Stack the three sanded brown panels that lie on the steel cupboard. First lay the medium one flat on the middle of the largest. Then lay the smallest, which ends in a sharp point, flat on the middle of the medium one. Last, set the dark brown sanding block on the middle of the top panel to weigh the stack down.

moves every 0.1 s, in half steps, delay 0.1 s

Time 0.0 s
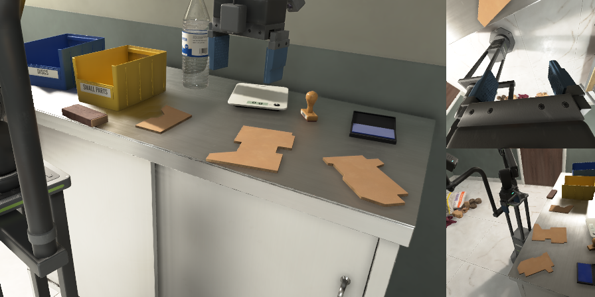C526 R515541397500600500578500437094

hold
R511502504
R527506510500496500460
R552514517496486497460
R577522524491470492460
R586526526486456489462
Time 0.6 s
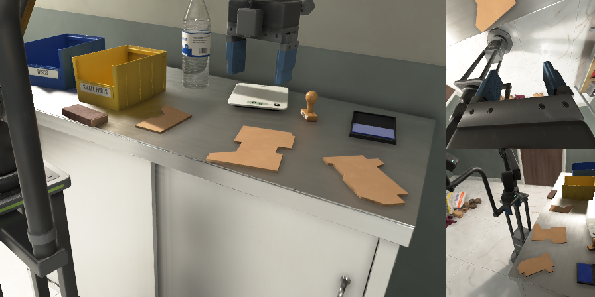C526 R523543400502600498582498443072

R581524525484446488500
R573522521482442488500
R572524519478442489500
R572526519475442491500
R569528521475442493500
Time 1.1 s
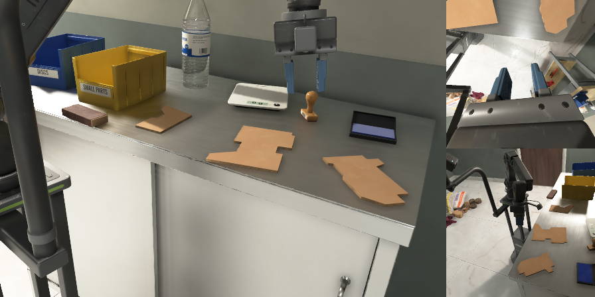C526 R544550406515598485598483492038

R568528518475444495500
R568530518472446496500
R565534520472446498500
R563538519469446500500
R565548520467448501500
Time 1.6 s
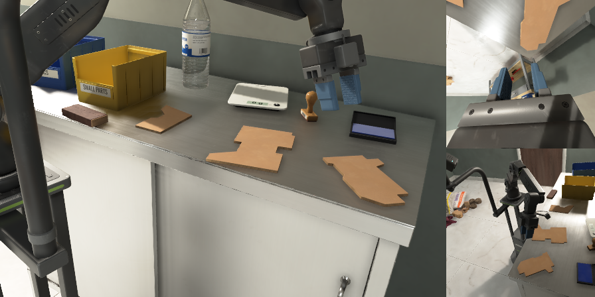C526 R562558411529592473588486545038

R569560521467450501500
R566576518475462501500
R556588518485480501500
R536582512494492501500
R517562506
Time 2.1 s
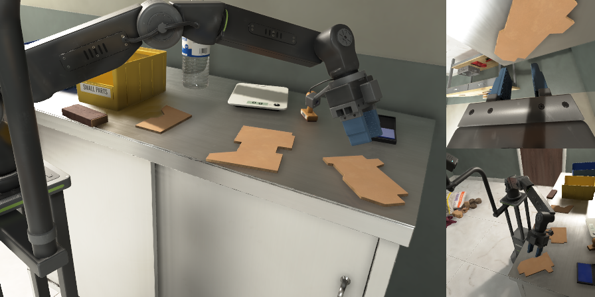C526 R578577417538585464568501573038

R506534501
R502516500
hold
hold
R500502500
R498514498
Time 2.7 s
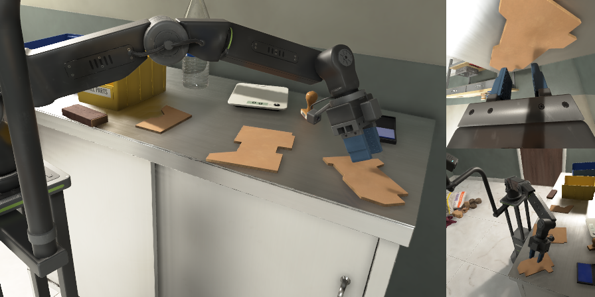C526 R579584417538585464568500574038

R498526498
R499532496
R498532498
R498526498
R500518500
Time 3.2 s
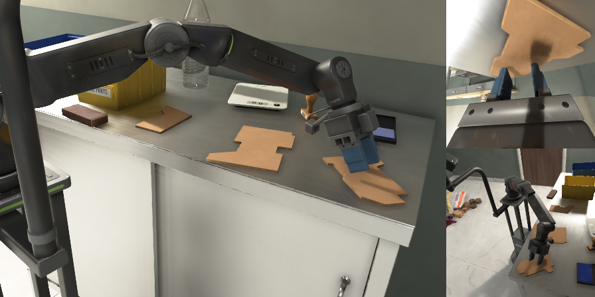C526 R579590416538585464568500573038

hold
hold
R490506498
R478506495
R463506492
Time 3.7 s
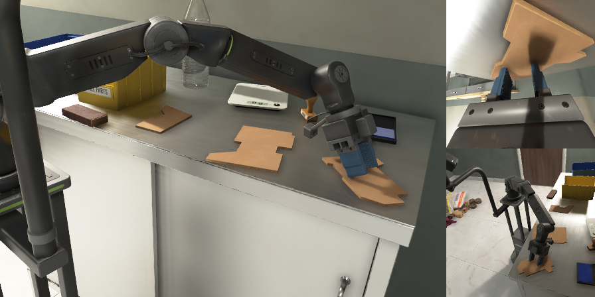C526 R578592416539585464568500574038

R449506489
R443506488
R443506488
R455506492
R468506495502502502540
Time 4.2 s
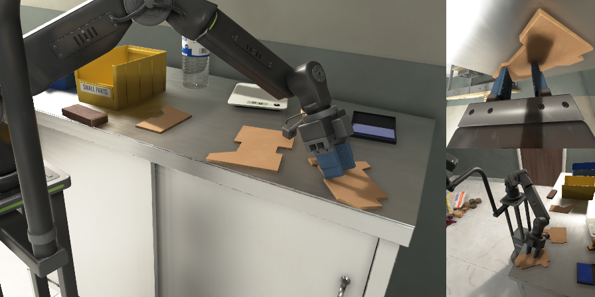C526 R565592413539585464568500574038

R482494496504506503540
R492482498505514503540
R498476500509530504540
R497482504513544507540
R501488506513552507540
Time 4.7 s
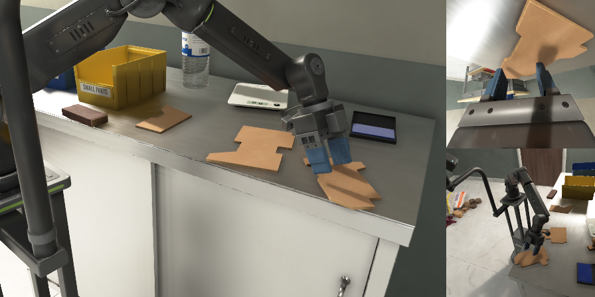C526 R562588413530588464579498562059

R504494509511552506500
R506502511507548506500
R508508512505540505500
R505506507503522505500
R502502500502508502500
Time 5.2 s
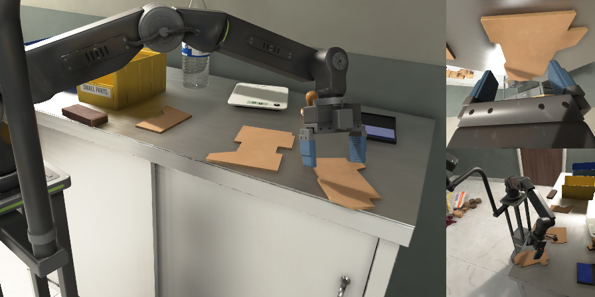C526 R563588416510592462597500524094

hold
hold
R514506501500506498500
R527512499499512496500
R521518498498510498500
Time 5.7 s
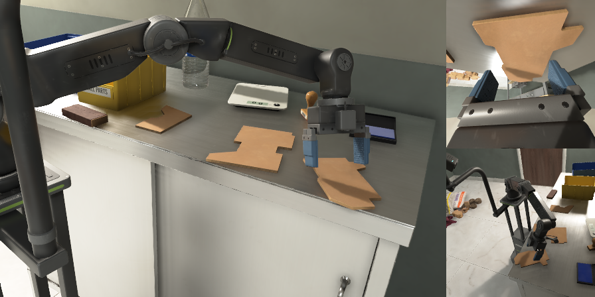C526 R565589416508592462598499519094

R509518498500506498500
R502516500
R502514500
R502510500
hold
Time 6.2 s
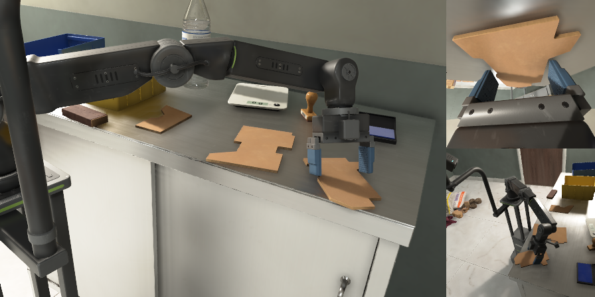C526 R567593415508592462599498515094

R500500500
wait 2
R500500500500500500460
R500500500500500500460
R500500500500500500460
hold
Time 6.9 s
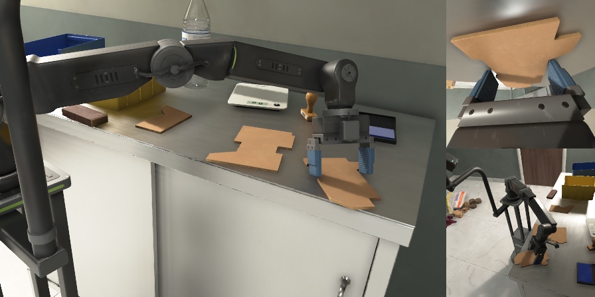C526 R567593415508592462599498515094

R500500500500500500460
R500502500500500500490
R500498500500500500490
R500484502500500500490
R495466505500502500500
R475452523500506500500
